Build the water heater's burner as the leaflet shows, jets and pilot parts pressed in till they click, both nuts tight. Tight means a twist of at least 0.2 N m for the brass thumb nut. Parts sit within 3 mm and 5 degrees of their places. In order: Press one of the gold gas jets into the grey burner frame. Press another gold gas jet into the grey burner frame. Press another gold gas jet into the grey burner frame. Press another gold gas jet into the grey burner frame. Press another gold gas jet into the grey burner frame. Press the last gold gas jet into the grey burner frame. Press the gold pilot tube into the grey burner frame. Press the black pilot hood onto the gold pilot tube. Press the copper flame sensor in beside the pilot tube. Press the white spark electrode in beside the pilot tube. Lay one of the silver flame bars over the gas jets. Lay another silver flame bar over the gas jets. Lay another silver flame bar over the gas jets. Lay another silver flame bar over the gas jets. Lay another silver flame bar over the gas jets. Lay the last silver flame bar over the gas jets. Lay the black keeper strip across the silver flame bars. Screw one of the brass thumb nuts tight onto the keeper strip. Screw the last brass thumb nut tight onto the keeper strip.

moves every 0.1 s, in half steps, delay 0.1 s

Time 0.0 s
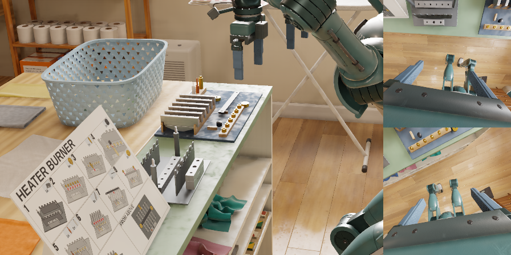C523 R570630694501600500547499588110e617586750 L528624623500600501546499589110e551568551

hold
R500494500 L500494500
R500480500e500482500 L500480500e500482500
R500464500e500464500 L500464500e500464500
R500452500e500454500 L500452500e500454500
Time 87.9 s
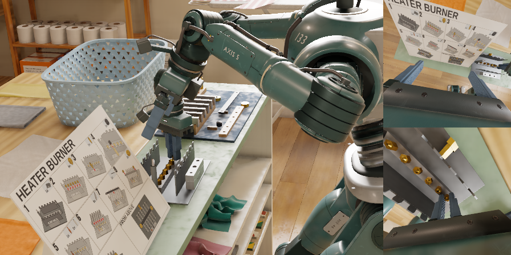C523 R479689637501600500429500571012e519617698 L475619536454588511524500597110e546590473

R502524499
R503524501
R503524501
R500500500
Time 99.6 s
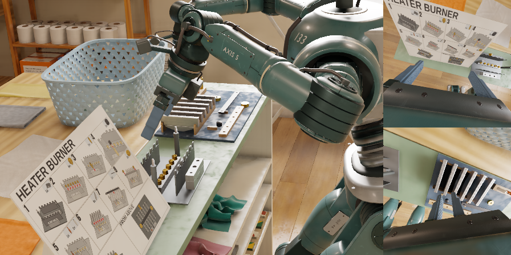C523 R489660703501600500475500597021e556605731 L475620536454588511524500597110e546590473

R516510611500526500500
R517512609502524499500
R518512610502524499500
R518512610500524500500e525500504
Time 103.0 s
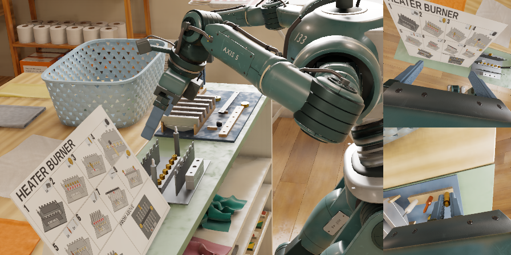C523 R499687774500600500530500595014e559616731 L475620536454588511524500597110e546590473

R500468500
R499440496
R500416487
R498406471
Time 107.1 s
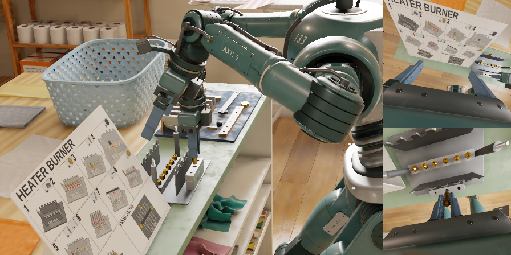C523 R493677616500600500525499597013e513611687 L475620536454588511524500597110e546590473

R498510501
R500512500
R500512500
R500512500
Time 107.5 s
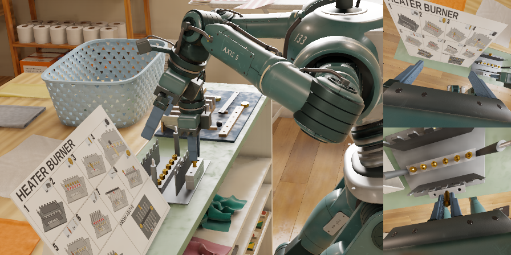C523 R493679616501600500525499597013e513612687 L475620536454588511524500597110e546590473

R500512500
R500510500
R500508500502500499500
R500506500
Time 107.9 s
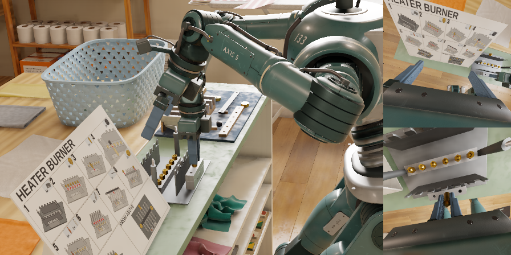C523 R493681616501600500525499597013e513614687 L475620536455588511524500597110e546590473

R501506502
R501508502
R501512502
R501514502
R501516502
R501518502
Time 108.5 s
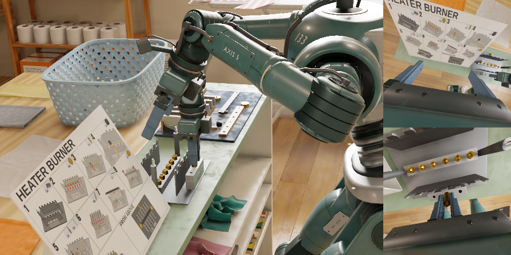C523 R493682616500600501525499597013e513614686 L475619536454588511524500597110e546590473

R501520502
R501522502
R500500500
hold
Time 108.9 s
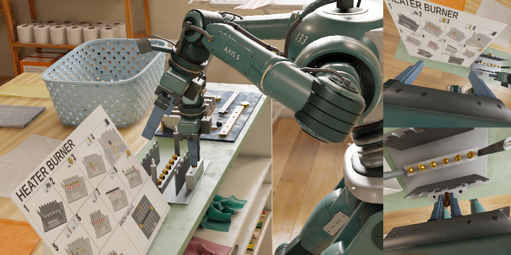C523 R493682616500600501525499597014e513614686 L475619536454588511524500597110e546590473

hold
hold
hold
hold
R501500502
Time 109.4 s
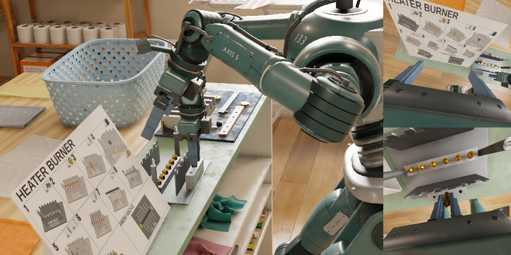C523 R493682616500600501525499597013e513614686 L475620536454588511524500597110e546590473

R501498502
hold
hold
hold
R501498502500500500512
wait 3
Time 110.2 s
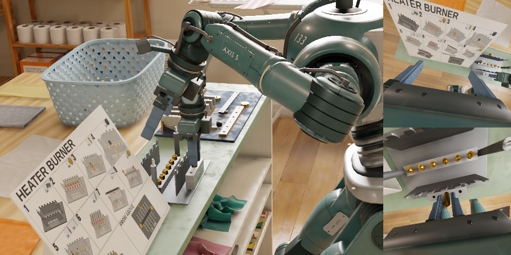C523 R493682616500600501525499597023e513614686 L475620536454588511524500597110e546590473

R499488498
R500468500
R503444508
R507428525500502500500
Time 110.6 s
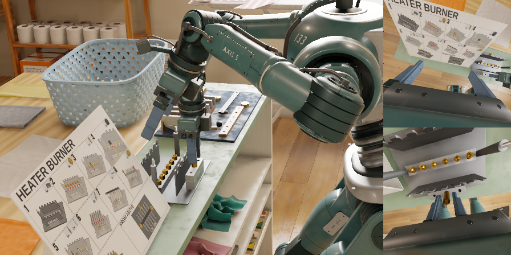C523 R493679616500600501525499597025e513613687 L475620536455588511524500597110e546590473

R512436553
R517464585500502500500e541474581
R521494607
R523510613499502498500
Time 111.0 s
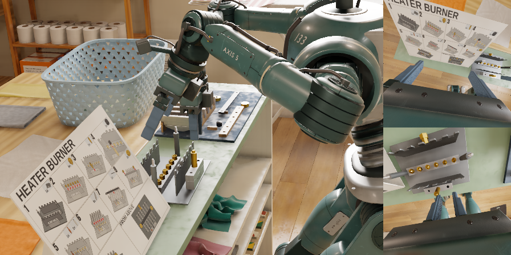C523 R495667626500600501527499596025e518606697 L475620536455588511524500597110e546590473

R525518612
R525520614502502499500
R523522615e587504578
R523522613500502500500e593500571
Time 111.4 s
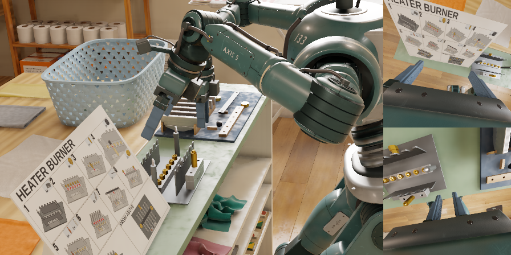C523 R501670649500600500528500596025e533608716 L475620536455588512524500597110e546591473

R522520611500502500500
R525520612
R525522612502502499500
R525524612
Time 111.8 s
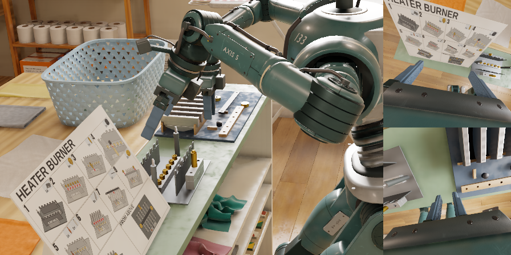C523 R506674673500600499529500596025e553609730 L475620536454588511524500597110e546590473

R523532607
R521544596502502499500
R516552577
R509552543
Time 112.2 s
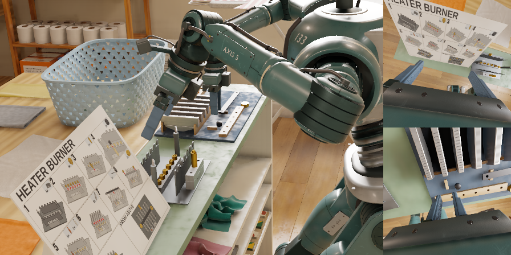C523 R511681694501600500530500595025e571611735 L475620536454588511524500597110e546590473

R502538518
R501518504
hold
hold
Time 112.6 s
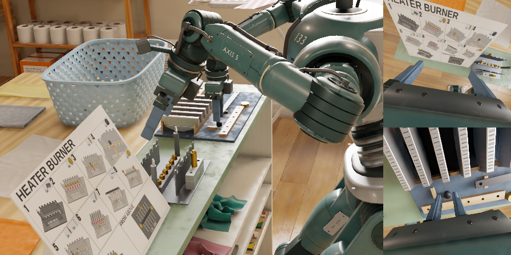C523 R512688700501600500530500595025e574613736 L475620536455588511524500597110e546590473

hold
R502510499500500500497
R504522499
R504526499
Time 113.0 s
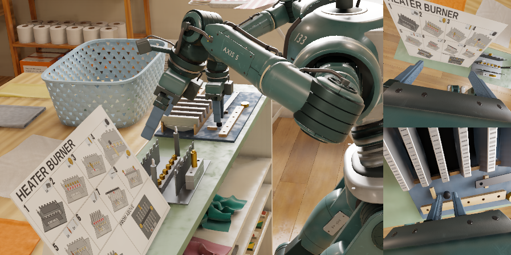C523 R512689700501600500530500595024e574613736 L475620536455588511524500597110e546590473

R502520499
R500512500
hold
hold
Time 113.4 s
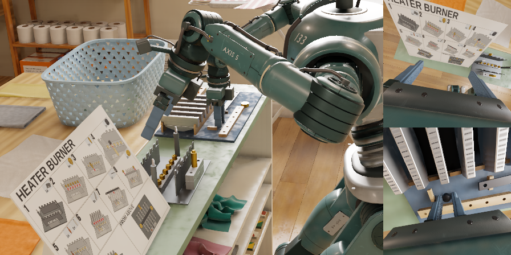C523 R513693700501600500530500595022e573614736 L475620536455588511524500597110e546590473

hold
R500500500498500501477
hold
R500500500500500500500
hold
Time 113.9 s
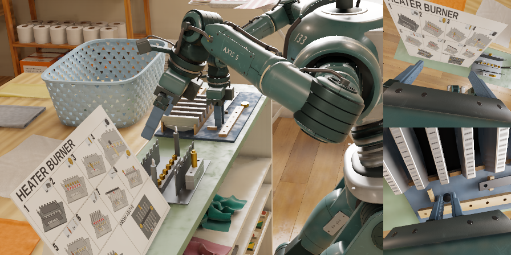C523 R513694700501600499530501595017e573614736 L475620536454588511524500597110e546590473

R499488496e496492499
R499466492e498484501
R494448472
R487442445
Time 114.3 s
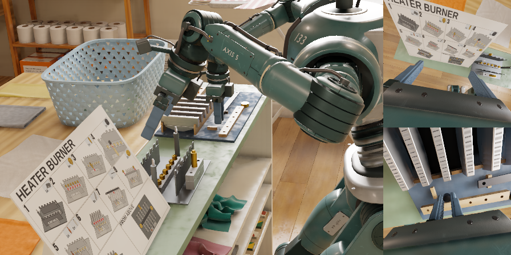C523 R512689699500600500530500595017e573612736 L475620536455588511524500597110e546590473

R480446420500498500500
R477456404
R477464400500498500500
R476468396
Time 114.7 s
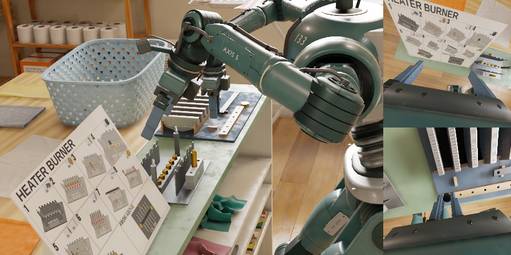C523 R508679682500600500529500596017e564610734 L475620536454588511524500597110e546590473

R476472396
R476474396497498499500e409488452
R476472396
R476472396500498500500
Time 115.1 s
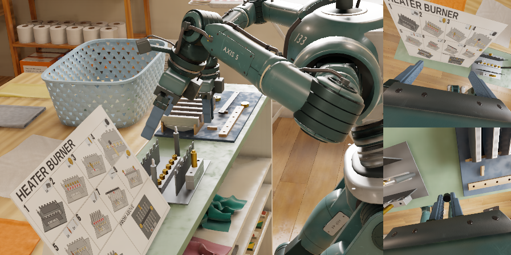C523 R503673661501600500528500596017e545609725 L475619536454588511524500597110e546590473

R478472395
R478470395
R477472398498498501500e431486418
R476476396e439482416
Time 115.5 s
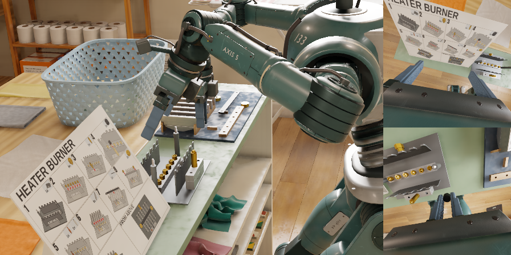C523 R499668642501600501528499596017e527607710 L475620536455588511524500597110e546590473

R477490398
R479508404500498500500
R482520426
R492538458
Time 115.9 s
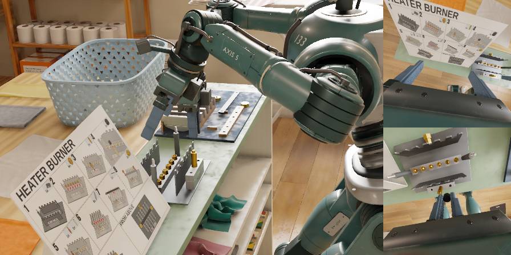C523 R494665622501600501526499596017e515605692 L475620536454588511524500597110e546590473

R497534486
R499520498
hold
hold
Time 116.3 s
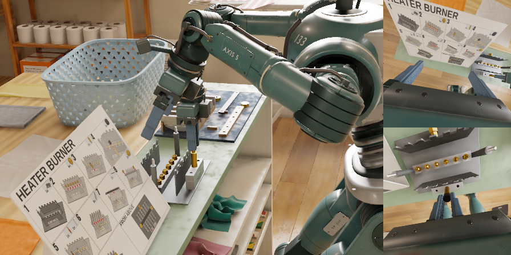C523 R493671616501600501526499597017e513609687 L475620536454588511524500597110e546591473

hold
R501500502
R501504502
R500506500
R500508500
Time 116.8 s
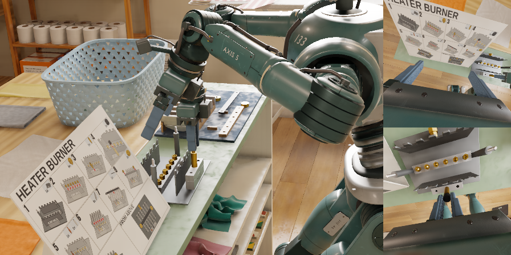C523 R493672616500600501526499597017e513609687 L475620536454588511524500597110e546591473

R500508500
R500510500
R500508500
R500508500
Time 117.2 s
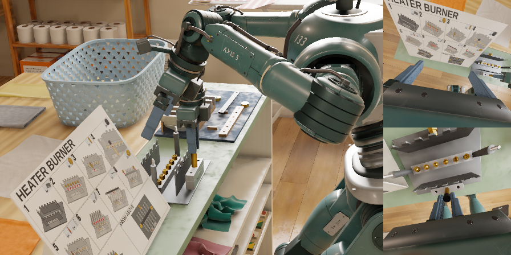C523 R493674616501600501526499597017e513610687 L475620536454588511524500597110e546591473

R500506500
R500508500
R500510500
R501514502
R501516502
R501518502
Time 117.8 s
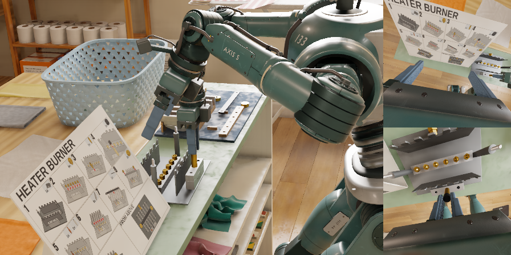C523 R493674616500600501526499597017e513610687 L475619536454588511524500597110e546591473

R499520503
R499522503
R499522503
R501522502
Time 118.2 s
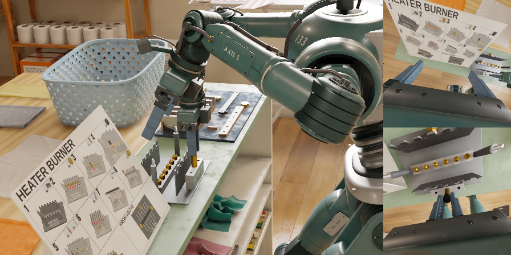C523 R493675616500600501526499597017e513611687 L475620536454588511524500597110e546591473

R501522502
R501522502
hold
R501516502
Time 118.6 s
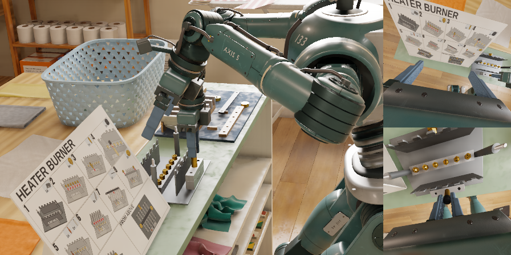C523 R493676616500600501526499597017e513612687 L475620536454588511524500597110e546591473

hold
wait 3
R498500501500500500500
hold
hold
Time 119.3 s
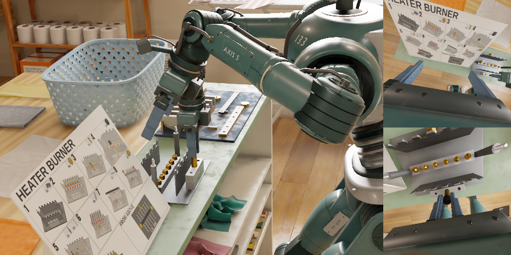C523 R493676616500600501526499597016e513612687 L475620536454588511524500597110e546591473

hold
R500500500
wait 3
R500500500500500500510
hold
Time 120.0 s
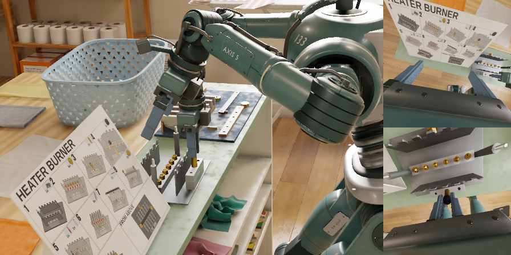C523 R493676616500600501526499597016e513612687 L475619536454588511524500597110e546591473

hold
hold
R500498500
R501486502
R501468508
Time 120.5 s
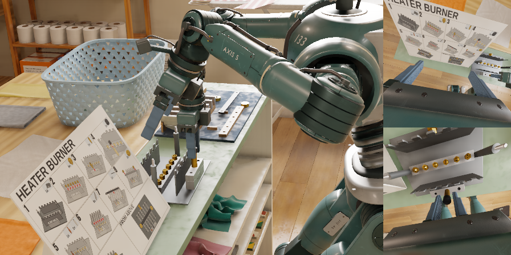C523 R493676616500600501526499597026e513612687 L475620536454588511524500597110e546591473

R501446527500494500500
R501434551502488499500
R501442580500480500500
R502464601500472500500
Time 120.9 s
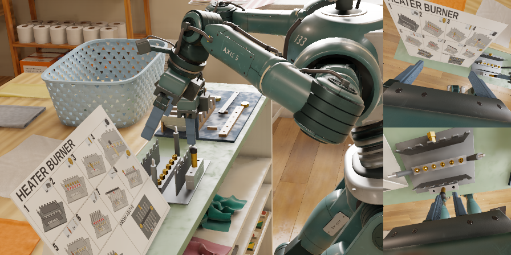C523 R493666621500600501522499598026e515607692 L475620536455588511524500597110e546591473

R502484614500466500500
R502494614502464499500e563496582
R503502616502466499500e570498579
R503504616502466499500e571498568
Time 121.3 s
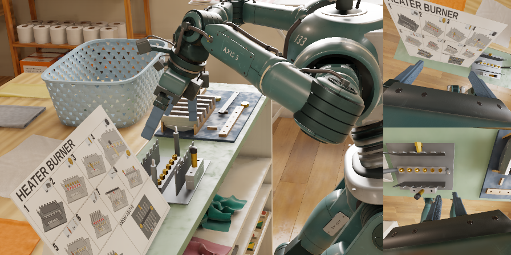C523 R493661643500600500499500600026e527605710 L475620536454588511524500597110e546591473

R503506616502466499500
R502504614502466499500
R503504616500466500500
R503504616500466500500
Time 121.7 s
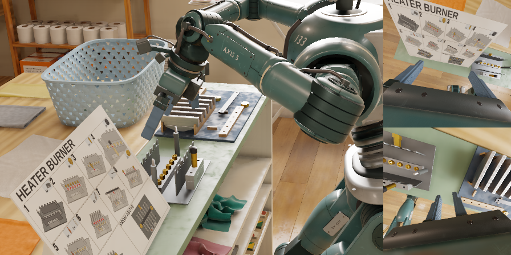C523 R494662664500600500478500598026e542606724 L475620536454588511524500597110e546591473

R503504616502466499500
R504504613502464499500
R504504615502464499500
R503504616502466499500e553500517
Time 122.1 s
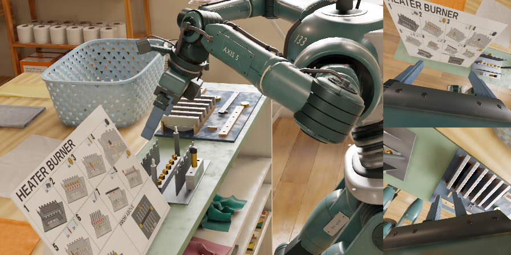C523 R495663691501600500452501588026e557608731 L475620536454588511524500597110e546591473

R503504616502466499500e543496513
R502504614501466502500e537498510
R504504613501466502500
R504504615500466500500
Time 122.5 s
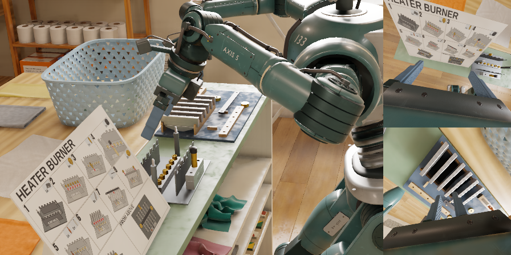C523 R495664715501600499432501574026e567608734 L475620536454588511524500597110e546591473

R503504616502464499500
R502504614502464499500
R504508613502466499500
R503514611500466500500
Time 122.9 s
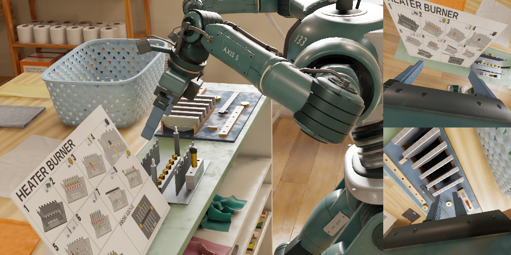C523 R496665738501600499416501555026e570609735 L475620536454588511524500597110e546591473

R502526603501466502500
R502538590503470501500e473506495
R500544559503480501500e475508494
R499542528e484508497
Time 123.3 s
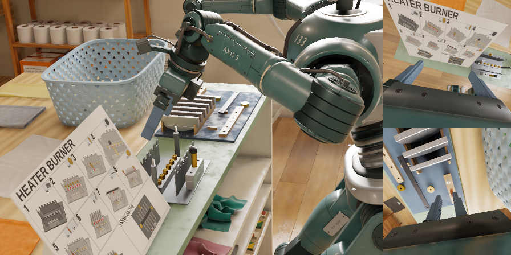C523 R497670760501600499406501534026e566610734 L475619536454588511524500597110e546591473

R498528507
hold
hold
hold
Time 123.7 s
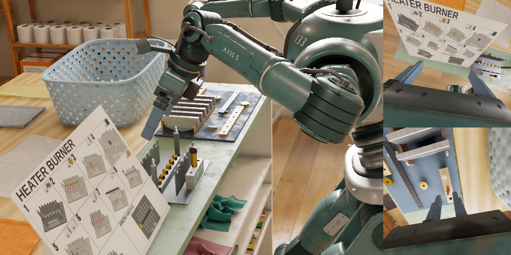C523 R497675764501600499405501530026e564611734 L475620536455588511524500597110e546591473

hold
R500504500e494492500
R498518501e495494498
R496534501
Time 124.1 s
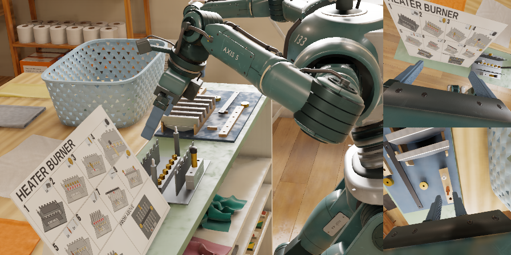C523 R497675764501600499405501530026e564611734 L475619536455588511524500597110e546590473

R498550501
R500552500
R500544500
R500532500
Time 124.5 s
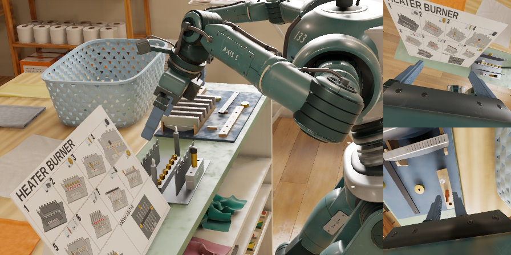C523 R496684764501600499405501530026e562613733 L475620536455588511524500597110e546590473

R500516500
hold
hold
R500500500500498500473
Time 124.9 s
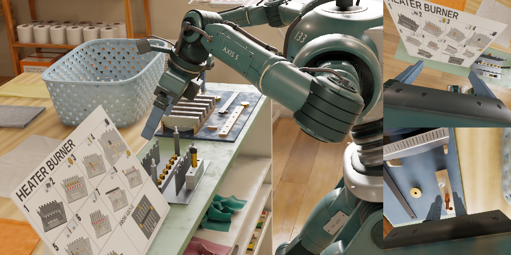C523 R496688764500600499405501530026e561615732 L475620536454588511524500597110e546590473

hold
hold
hold
hold
